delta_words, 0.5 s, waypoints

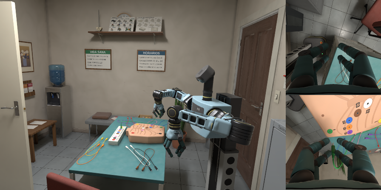R 159 492 1587, 12 93 35, -88 -7 47, 17, tips 18 -16 131, 19 16 131, -19 10 130, -19 -12 130. L 176 482 891, 1 100 -10, -99 0 -12, 23, tips 19 19 131, 19 -20 131, -19 -20 131, -19 19 131. Base. Camera 693, 0 19 98, 100 -2 0

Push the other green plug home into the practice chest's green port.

R right 14 down 78 away 13 tipaway 2 ccw 1 tipright 6 open 1t500500500i500500500m500483492r500515493 L right 0 open 1t500501500i500500500m500500500r500501499 B500500500
